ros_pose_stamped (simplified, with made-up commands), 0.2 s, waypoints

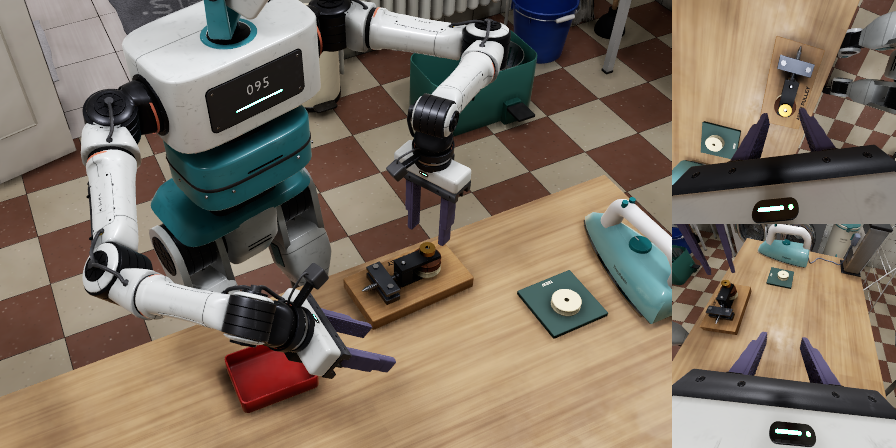R 626 -130 1060, 13 69 -71, 98 -18 0, 62. L 458 139 1007, 0 0 -100, -98 -21 0, 57. Base. Camera 1206 -596 2078, -57 41 -71, 61 79 -4
right_pose: {position: {x: 0.6255, y: -0.1304, z: 1.0603}, orientation: {x: -0.709, y: -0.593, z: -0.294, w: 0.244}}
right_gripper: {position: 0.0624}
left_pose: {position: {x: 0.4581, y: 0.1386, z: 1.0067}, orientation: {x: 0.777, y: -0.630, z: -0.001, w: 0.001}}
left_gripper: {position: 0.0565}
base: {forward: 0.0000, left: 0.0000, turn_left: 0.000}

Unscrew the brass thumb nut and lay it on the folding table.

left_pose: {position: {x: 0.4571, y: 0.1387, z: 0.9997}, orientation: {x: 0.748, y: -0.663, z: -0.001, w: 0.000}}
left_gripper: {position: 0.0445}
